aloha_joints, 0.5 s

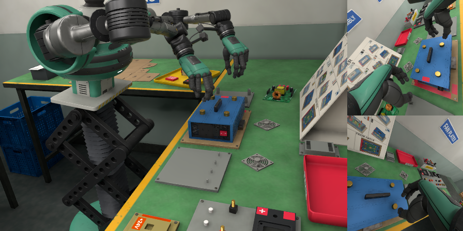R joints 110 20 -105 119 69 -101 135, 414 -30 139, 1 -1 -100, 79 -61 1, 30, tips 15 24 124, 23 68 125, 6 69 125, -10 40 66, -21 39 59. L joints 72 69 -64 118 82 -60 2, 480 186 152, 0 2 -100, -71 70 1, 29, tips 15 -24 124, 23 -68 125, 6 -69 125, -10 -40 66, -21 -39 59. Torso joints 241. Base. Camera 670 -931 492, -34 85 -41, 94 34 -8
[1.264, 1.198, -1.117, 2.054, 1.426, -1.051, 0.035, 0.30, 0.015, -0.024, 0.124, 0.023, -0.068, 0.125, 0.006, -0.069, 0.125, -0.010, -0.040, 0.066, -0.021, -0.039, 0.059, 1.926, 0.355, -1.837, 2.075, 1.204, -1.771, 2.347, 0.31, 0.015, 0.024, 0.124, 0.023, 0.068, 0.125, 0.006, 0.069, 0.125, -0.010, 0.040, 0.066, -0.021, 0.039, 0.059, 0.241, 0.000, 0.000, 0.000]

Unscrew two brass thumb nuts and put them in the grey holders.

[1.267, 0.920, -1.139, 1.841, 1.545, -1.105, -0.347, 0.32, 0.015, -0.024, 0.124, 0.024, -0.070, 0.125, 0.006, -0.069, 0.125, -0.010, -0.040, 0.066, -0.021, -0.040, 0.059, 1.926, 0.329, -1.845, 2.055, 1.226, -1.781, 2.391, 0.32, 0.015, 0.024, 0.124, 0.023, 0.070, 0.125, 0.006, 0.069, 0.125, -0.010, 0.040, 0.066, -0.020, 0.039, 0.060, 0.241, 0.000, 0.000, 0.000]
